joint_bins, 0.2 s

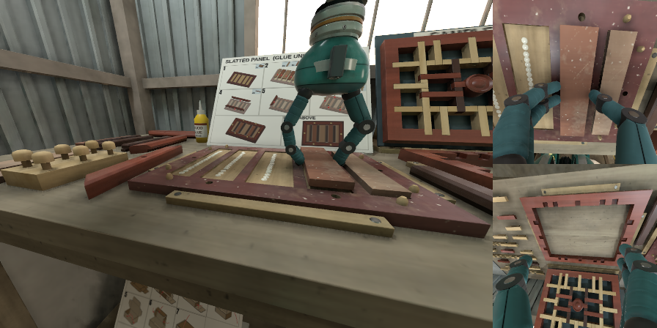R joints 125 117 -58 134 108 -102 -42, 370 -371 202, 29 -17 -94, 2 98 -17, 126, tips 0 -75 146, 12 74 147, -12 74 147. L joints 135 40 -93 101 -73 75 -4, 451 -26 32, 1 0 -100, 0 -100 1, 41, tips 0 30 146, 12 -29 147, -12 -29 147. Torso joints 347. Base. Head 14 17. Camera 181 23 93, 93 23 -30, 25 -97 0

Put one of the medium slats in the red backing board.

128 128 128 128 128 128 128 255 128 128 128 128 128 128 128 128 128 128 128 128 128 128 128 128 94 128 132 128 128 124 128 128 124 128 128 128 128 128 128 128
